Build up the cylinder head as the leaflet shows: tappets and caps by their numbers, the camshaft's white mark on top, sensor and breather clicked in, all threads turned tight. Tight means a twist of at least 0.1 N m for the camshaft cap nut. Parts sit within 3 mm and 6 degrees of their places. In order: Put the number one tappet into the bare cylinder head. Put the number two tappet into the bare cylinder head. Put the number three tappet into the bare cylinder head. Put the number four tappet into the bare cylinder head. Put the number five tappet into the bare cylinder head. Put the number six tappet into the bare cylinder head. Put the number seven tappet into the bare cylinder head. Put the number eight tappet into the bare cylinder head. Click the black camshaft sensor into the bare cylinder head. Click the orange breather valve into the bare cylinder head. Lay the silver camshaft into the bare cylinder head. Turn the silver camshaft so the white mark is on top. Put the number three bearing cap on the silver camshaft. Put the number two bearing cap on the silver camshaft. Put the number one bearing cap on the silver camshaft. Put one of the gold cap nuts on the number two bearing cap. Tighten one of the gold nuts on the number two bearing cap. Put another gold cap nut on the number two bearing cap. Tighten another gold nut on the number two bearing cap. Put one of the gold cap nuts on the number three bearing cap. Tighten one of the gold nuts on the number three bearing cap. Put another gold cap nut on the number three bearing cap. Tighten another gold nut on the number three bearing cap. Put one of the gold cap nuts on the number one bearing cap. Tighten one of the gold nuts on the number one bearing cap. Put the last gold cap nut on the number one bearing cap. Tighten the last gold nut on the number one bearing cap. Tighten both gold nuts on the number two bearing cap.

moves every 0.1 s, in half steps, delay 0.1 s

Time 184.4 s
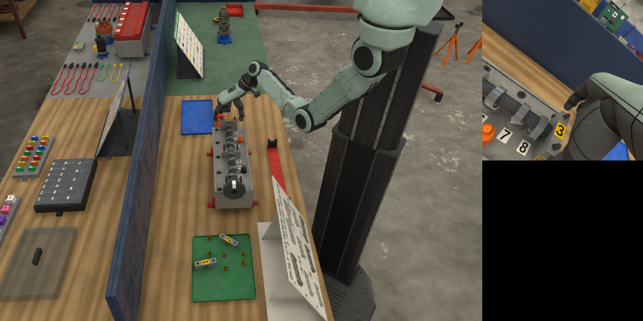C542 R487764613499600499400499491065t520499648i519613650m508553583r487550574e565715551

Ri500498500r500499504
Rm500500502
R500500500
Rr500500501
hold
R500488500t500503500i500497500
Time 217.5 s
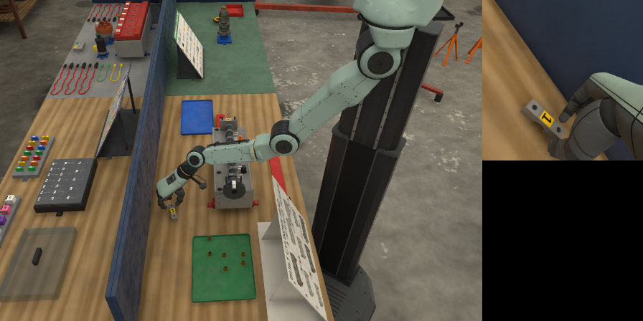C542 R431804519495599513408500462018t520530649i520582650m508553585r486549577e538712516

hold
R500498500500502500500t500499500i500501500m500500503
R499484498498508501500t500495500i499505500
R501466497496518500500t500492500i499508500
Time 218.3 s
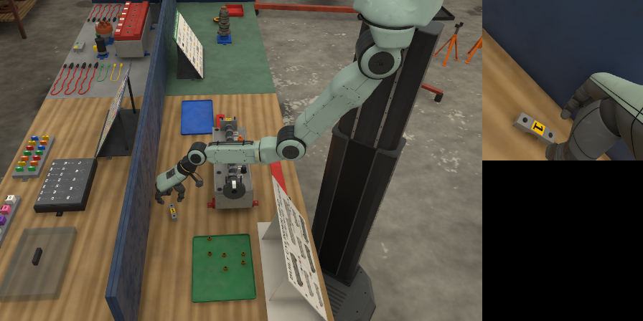C542 R432795518498600509402500482033t519520649i519592650m508552589r486548579e545716513

R506472483491548499500t500488500i500511500
R506480483492548501500t500490500i500509500
R508488486490548502500
R507496491490548502500
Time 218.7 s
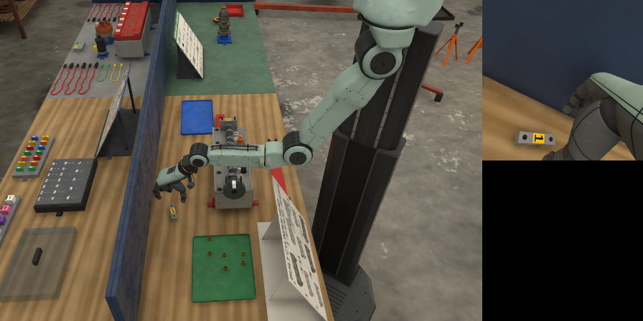C542 R433788514500600502402499518054t519506649i519606650m508552589r486548579e549719509

R503500492491550504500
R502504493493550505500
R504510494493548505500
R505512496491548505500
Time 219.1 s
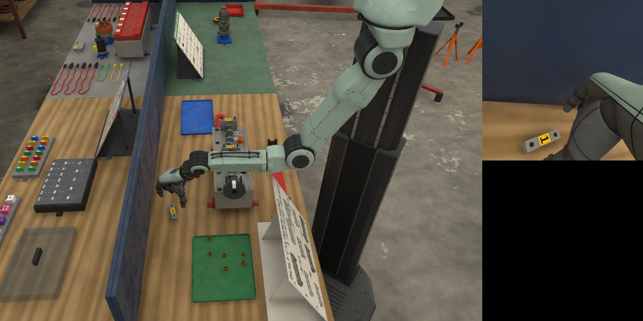C542 R434788512497600496415500553058t519503649i519608650m508552589r486548579e549719505

R503512497492550507500
R503514497494550507500
R504516499497548508500
R501516497497546508500
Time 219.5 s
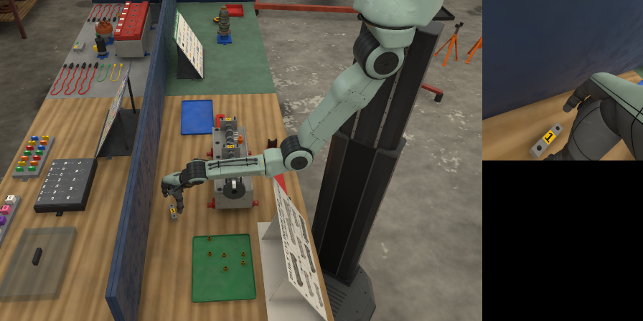C542 R435791511489599492441500581058t519503649i519608650m508552589r486548579e546717502

R501516497496538506500
R501510497498528505500
R503506501499516503500
hold
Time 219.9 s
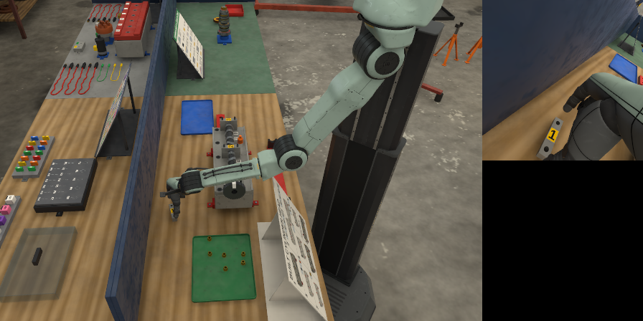C542 R435794511482598494467500594058t519503649i519608650m508552589r486548579e541714499

hold
R497512503
R496524506
R497534508
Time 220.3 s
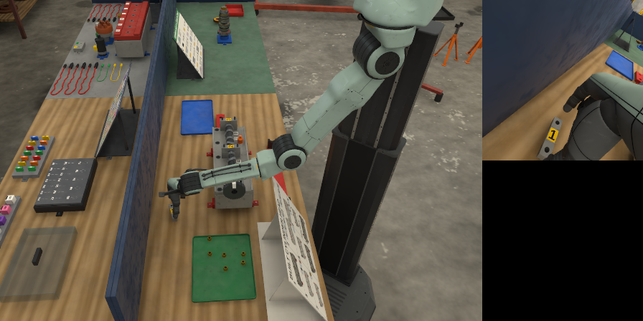C542 R435795511481598494469500595058t519503649i519608650m508552589r486548579e540713499

R497536508
R498532505
R498524501
hold
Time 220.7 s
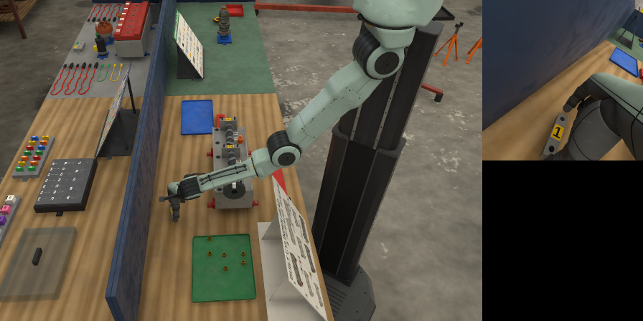C542 R434803513482598494469500595058t519503649i519608650m508552589r486548579e535710499

hold
R502500499
hold
R500500500
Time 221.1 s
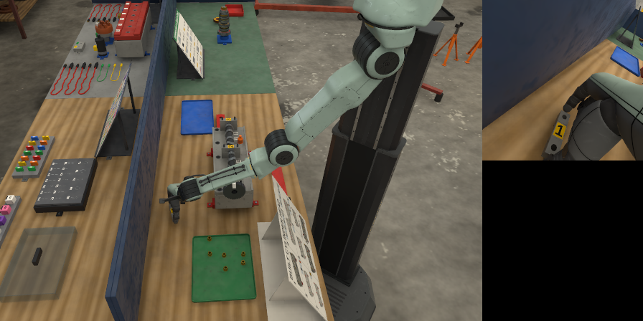C542 R434804513482598494469500595058t519503649i519608650m508552589r486548579e534709499

hold
Rt500501500i500498500
Rt500503500i500496500
hold
Ri500496500
Rt500502500i500496500
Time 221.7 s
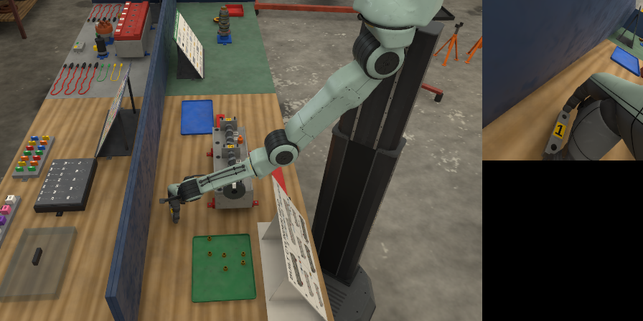C542 R434804513482598494469500595054t519505649i519604650m508552589r486548579e533709499

Rt500503500i500496500
Ri500496500
Rt500498500i500501500
R500492500t500512500i501487500m500500498r500500499
R500478500t501527498i503473497m500499496r500500496
R502466499t502540494i504462492
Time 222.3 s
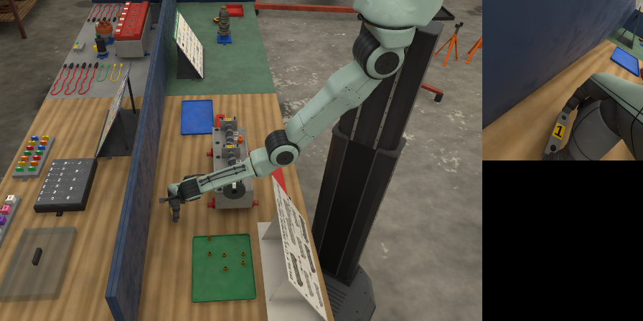C542 R434803513482598494469500595050t519507649i519600650m508552589r486548579e534709499

R502460499m500500496r500500496
R500454500500494500500t503540493i504461491m500500496r500500497
R500442500500486500500m500500496r500500497
R503434501500480500500m500500496r500501497
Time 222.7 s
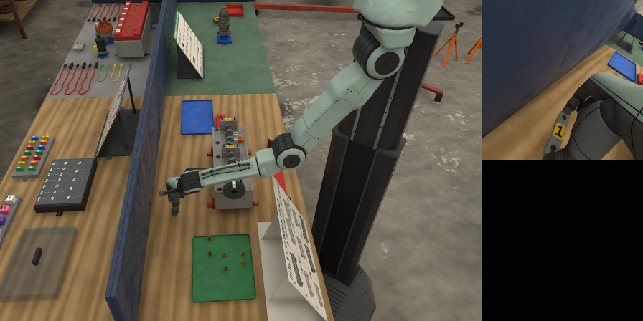C542 R434793513482598493466500594048t520509649i518599650m508552583r486548574e540713500

R508428503500474500500m500500496r500501497
R512424504500470500500
R514422503500470500500m500500497r500501497
R522420502500468500500
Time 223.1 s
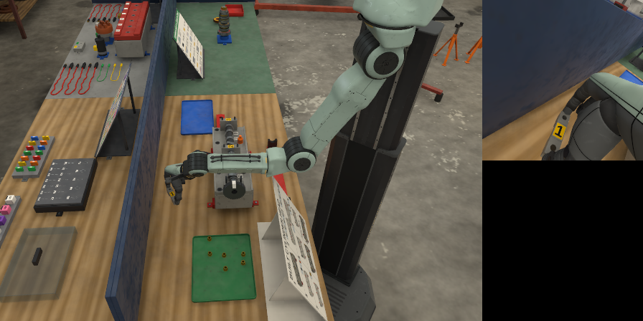C542 R436777513483598490447500585048t520509649i518599650m508552579r486549571e550719502

R529420504500464500500t501540494m500501498r500501497
R543422507500460500500
R557422508500458500500
R573430511500458500500i506462492m500501499r500501499
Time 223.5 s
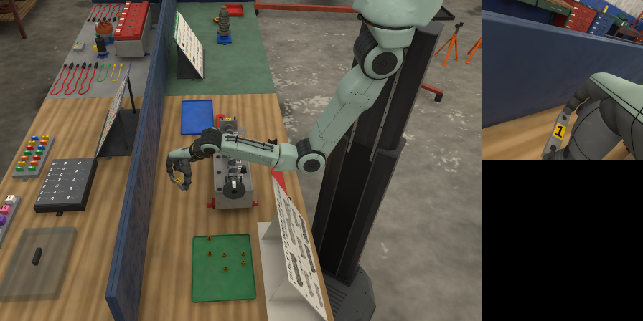C542 R444760514487598486426499567048t519509649i518598650m508553577r486551568e560723506

R586442512499456498500
R597456512499456498500
R601468513499460498500
R606480513499462498500
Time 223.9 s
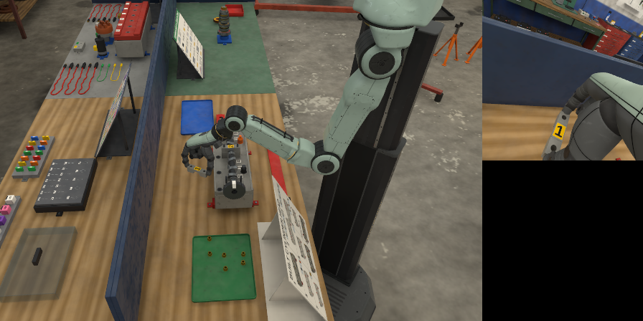C542 R464748516492598483408499539048t519509649i519599650m508554576r486551567e574727509

R610488514497460499500
R606502513497456499500
R594518511499454498500
R569532508499462496500
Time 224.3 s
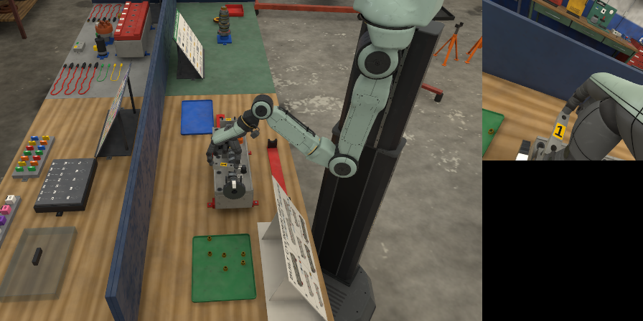C542 R487746519497598481400498509048t519509649i519599650m508554576r486551567e591730508

R536542505499476496500
R511538502499488496500
hold
R498504501
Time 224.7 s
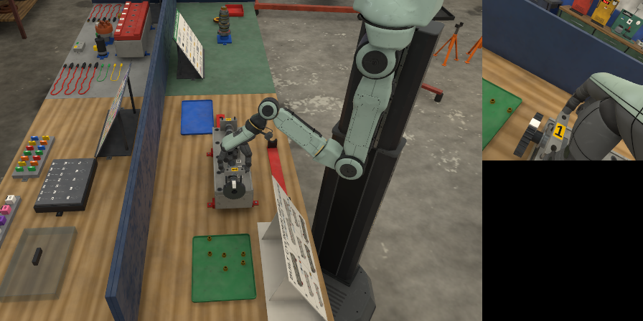C542 R495753520501598481400500492048t519509649i519599650m508554576r486551567e597730506

hold
hold
R499508496501500502500
R496514495
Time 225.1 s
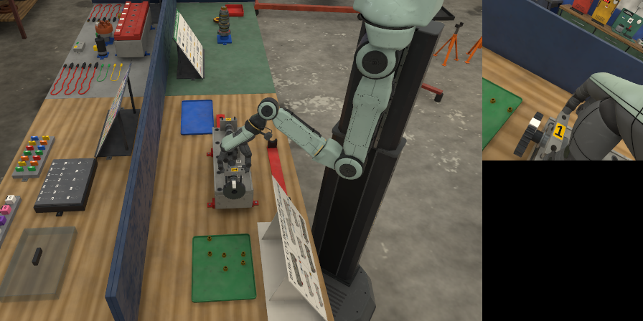C542 R494753520501598481400500492048t519509649i519599650m508554576r486551567e596730506

R497516497
R499514498
R502512499
R502510499
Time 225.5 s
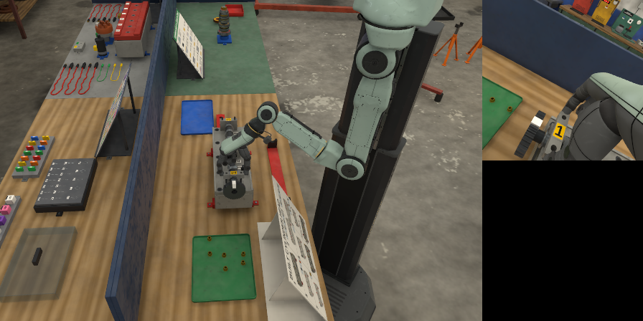C542 R494757519501598481400499492048t519509649i519599650m508554576r486551567e598730506

R500506500
hold
hold
R500512500
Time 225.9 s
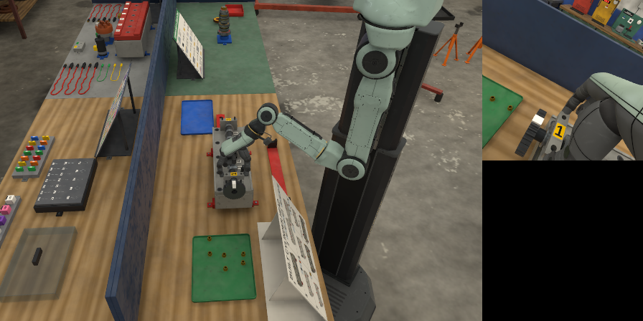C542 R494758519501598481400499492048t519509649i519599650m508554576r486551567e598730505

R500526500
R502530499
R500522500
R500512500
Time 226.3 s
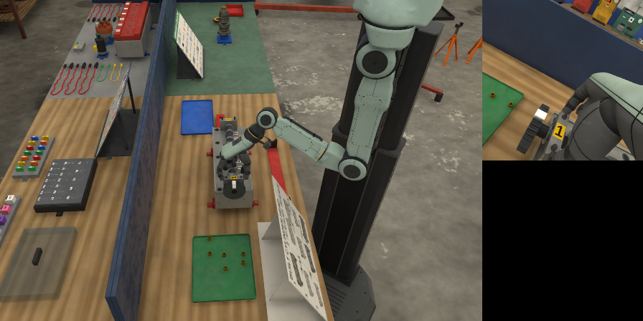C542 R494763519501598481400499492048t519509649i519599650m508554576r486551567e600730505

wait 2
Rt503531496i504471495
R500500500t501510500i501490500
Rt500499500i499500500
Ri499500500
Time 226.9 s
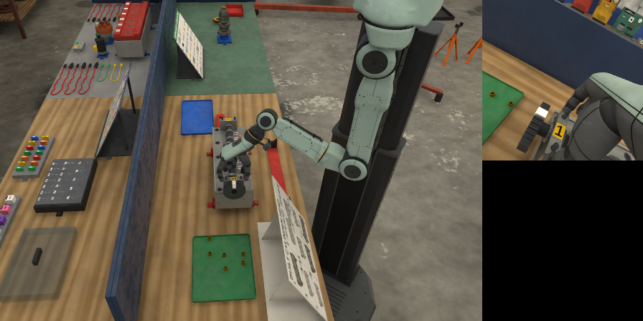C542 R494764519501598481400499492049t519509649i520599650m508554576r486551567e600730505

Rt500499500i500501500
hold
Rt500498500i501502500
Rt500495500i500507500m500499504r500499504
Rt500492500i500511500m500498508r500499506
Rt500496500i500508500m500499510r500499506
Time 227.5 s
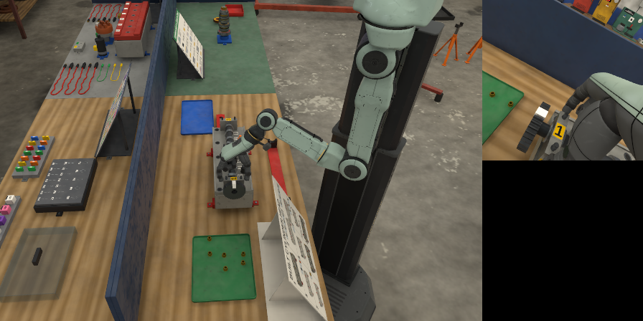C542 R494764519501598481400499492055t519504649i520603650m508553576r486551568e600730505

Rt500499500i500503500r500499507
Rm500501506r500499506
Rt501502500r500499505
Rr500499503
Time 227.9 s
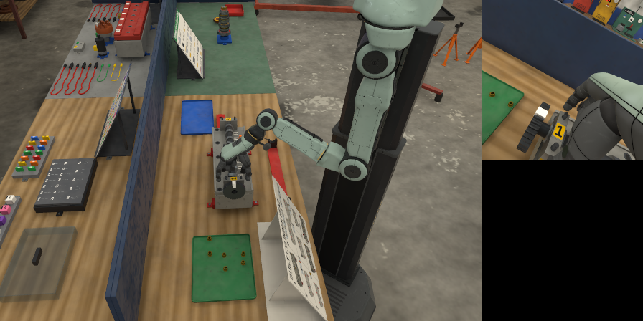C542 R494764519501598481400499492062t519500649i519611650m508552587r486549576e600730505

hold
R500498500m500500501
R500482500
R500466500
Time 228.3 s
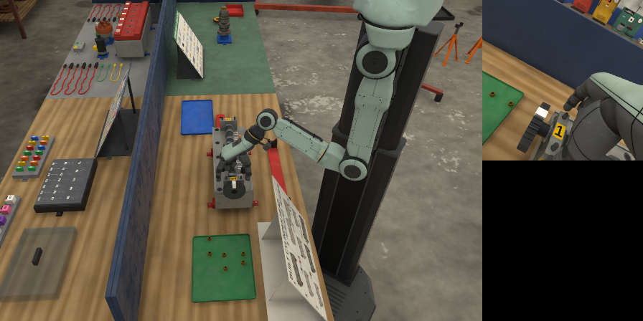C542 R494764519501598481400499492061t520502649i519611650m508553589r486548579e600730505

R500460500
R500464500
R500478500
hold
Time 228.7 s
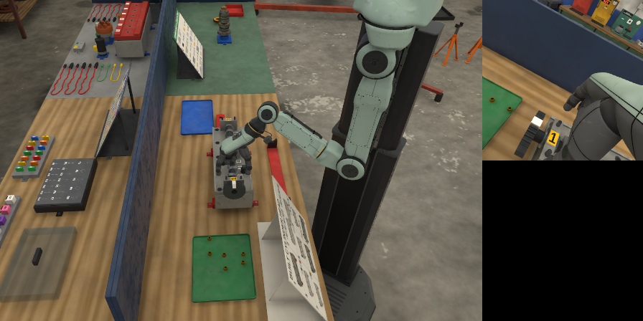C542 R494755520500598481400499492061t520502649i519611650m508553590r486548579e598730505

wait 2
Rt500499500
Rt500496500i500504500
Rt500491500i500509499
Rt500488499i500512498
Rt500489498i500510498
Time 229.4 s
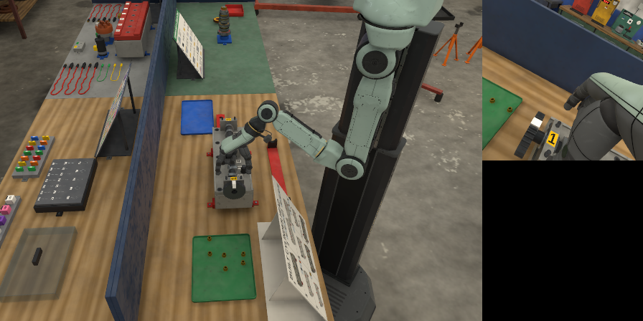C542 R494755519501598481400499492067t519498649i519615650m508553590r486548579e598730506

Rt500493499
hold
hold
hold
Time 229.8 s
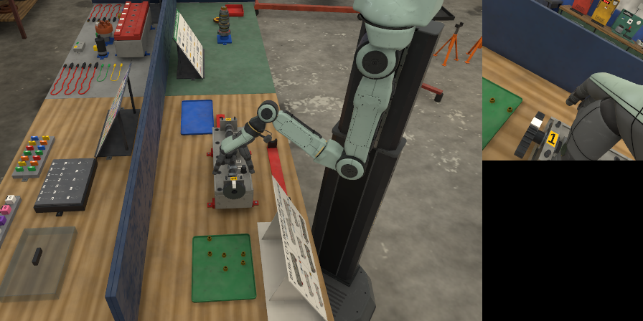C542 R494755519501598481400499492083t519487647i519625648m508553590r486548579e598730506

R492496486500510500500t500505502i500494502
R485492472500522500500t500509502i500490502
R477490457502532499500t500512501i500488501
R472488449502538499500t500511500i500489500
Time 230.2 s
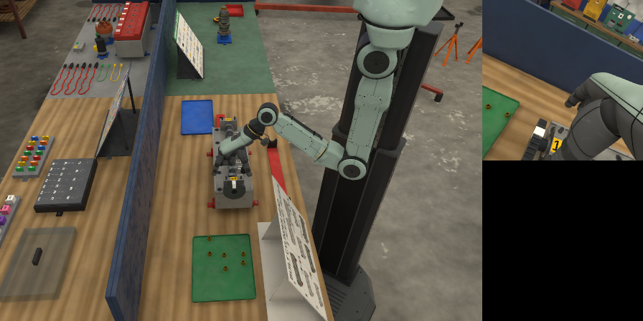C542 R492754515499598481400500504074t519492649i519617650m508553590r486548579e599730505

R470492443500540500500t500508500i500490500
R472500444500542500500t500505499i500490500
R472506444502542499500t500503498i500489494
R474518443504540499500t500506499i501489488
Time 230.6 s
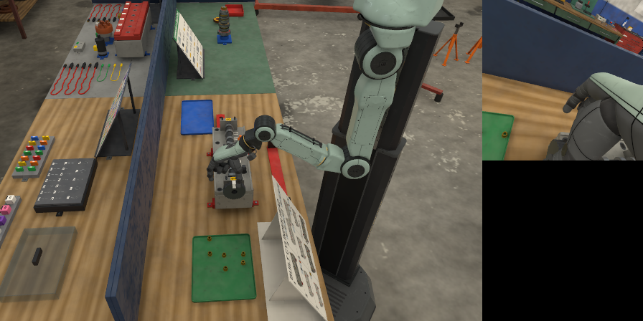C542 R485754503494598483406500534057t519502649i519604650m508553590r486548579e599730507

R476530443506540498500t500508499i502490484
R477542438506544498500t500509496i502491486
R477552434507548495500t501510489i502491492
R476552436508550493500t502511482i502490496
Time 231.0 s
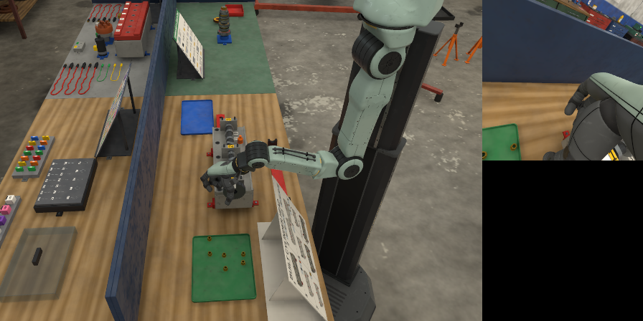C542 R480761490492599490422500563040t520512647i522590632m508553590r486548579e591730506

R475544441507552491500t502509484i501491499
R479534444505552490500t501509490i501495500
R483526449505550490500t500509496i500495500
R493528453503550490500t500509499i500495500
